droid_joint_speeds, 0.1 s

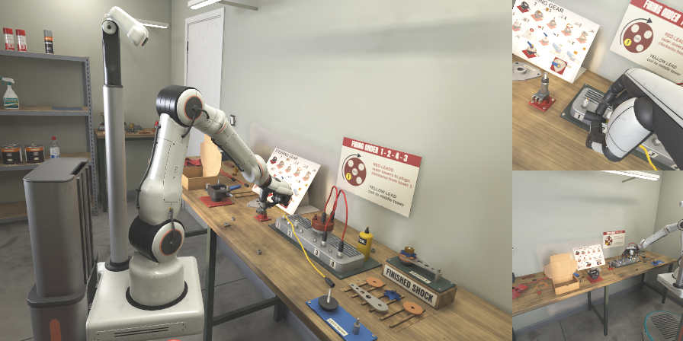R joints -38 6 124 105 -2 -83, 524 401 148, 8 31 -95, 92 34 19, 2, tips 25 49 154, 26 81 156, 9 64 88, -15 61 79, -32 60 72. Torso joints 519. Base. Camera 85 -852 681, 26 93 -27, 97 -25 8

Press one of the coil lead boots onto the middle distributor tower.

[-0.30, -0.22, 0.01, -0.21, -0.92, 0.55, 1.00, 0.000, 0.000, 0.000, 0.000, 0.000, 0.000, 0.000, 0.000, 0.000, 0.000, 0.000, 0.000, 0.000, 0.000, 0.000, 0.000, 0.000, 0.000, 0.00]
